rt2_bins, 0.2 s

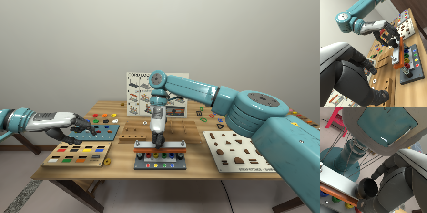R 464 2 150, 0 0 -100, -98 18 0, 31, tips 15 15 124, 15 78 125, 6 43 74. L 435 254 202, 15 -34 -93, -39 84 -37, 25, tips 15 -19 125, 16 -74 126, 6 -44 74. Base. Head 0 35. Camera 199 0 498, 81 0 -58, 0 -100 0

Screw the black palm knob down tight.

0 128 128 128 128 129 118 207 128 137 128 129 120 128 128 128 128 128 128 128 128 128 128 189 128 128 128 128 128 128 128 128 128 128 128 128 128 128
